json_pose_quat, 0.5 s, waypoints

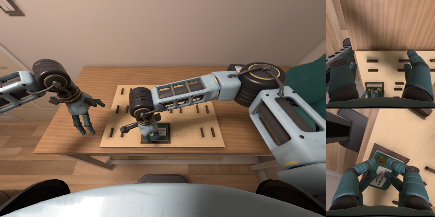R 318 60 58, 0 -1 -100, 91 42 0, 18, tips 19 -16 131, 19 18 131, -19 17 131, -19 -17 131. L 368 294 110, 0 0 -100, 100 -1 0, 112, tips 19 65 131, 19 -65 131, -19 -66 131, -19 65 131. Base. Head 0 56. Camera 124 2 540, 56 0 -83, 0 -100 0
{"right": {"position": [0.318, 0.060, 0.058], "rotation": [0.003, 0.538, 0.843, -0.003], "gripper": 0.018, "thumb": [0.019, -0.016, 0.131], "index": [0.019, 0.018, 0.131], "middle": [-0.019, 0.017, 0.131], "ring": [-0.019, -0.017, 0.131]}, "left": {"position": [0.368, 0.294, 0.110], "rotation": [0.001, -0.711, -0.703, 0.001], "gripper": 0.112, "thumb": [0.019, 0.065, 0.131], "index": [0.019, -0.065, 0.131], "middle": [-0.019, -0.066, 0.131], "ring": [-0.019, 0.065, 0.131]}, "base": [0.000, 0.000, 0.000], "head": [0.001, 0.977]}

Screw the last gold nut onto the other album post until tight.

{"right": {"position": [0.309, 0.059, 0.057], "rotation": [0.005, 0.737, 0.676, 0.000], "gripper": 0.000, "thumb": [0.019, -0.001, 0.125], "index": [0.019, -0.005, 0.121], "middle": [-0.019, -0.006, 0.121], "ring": [-0.019, 0.006, 0.121]}, "left": {"rotation": [0.002, -0.711, -0.703, 0.000], "ring": [-0.019, 0.066, 0.131]}}
